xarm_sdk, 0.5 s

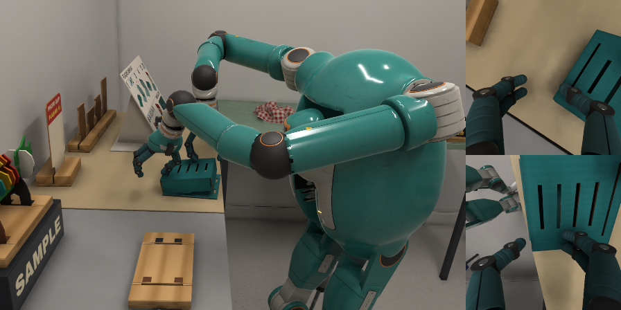R 301 -265 73, -7 3 -100, 90 -43 -8, 56, tips 0 -37 145, 12 37 147, -12 36 147. L 475 -223 66, 20 -43 -88, -98 -7 -19, 51, tips 0 34 145, 12 -34 147, -12 -34 146. Base. Camera 714 786 528, -40 -84 -37, -91 40 7
right.set_servo_cartesian([301.2, -265.4, 73.0, -175.6, 0.0, 64.3])
right.set_gripper_position(381)
right.move_thumb(0.0, -37.0, 145.4)
right.move_index(11.5, 37.0, 146.7)
right.move_middle(-11.5, 36.1, 146.7)
left.set_servo_cartesian([475.3, -223.4, 65.9, -168.0, -25.7, -91.1])
left.set_gripper_position(342)
left.move_thumb(0.0, 33.9, 144.9)
left.move_index(11.5, -33.8, 146.7)
left.move_middle(-11.5, -34.1, 146.4)
base.move(0.0, 0.0, 0.0)

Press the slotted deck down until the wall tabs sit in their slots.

right.set_servo_cartesian([301.3, -265.5, 71.6, -175.3, 0.0, 64.3])
right.set_gripper_position(378)
right.move_thumb(0.0, -37.3, 145.5)
right.move_index(11.5, 35.0, 146.7)
right.move_middle(-11.5, 35.3, 145.9)
left.set_servo_cartesian([472.0, -221.5, 59.3, -167.7, -25.6, -91.3])
left.set_gripper_position(366)
left.move_thumb(0.0, 37.4, 145.6)
left.move_index(11.5, -34.2, 146.7)
left.move_middle(-11.5, -34.4, 146.4)
base.move(-0.1, 0.0, 0.0)
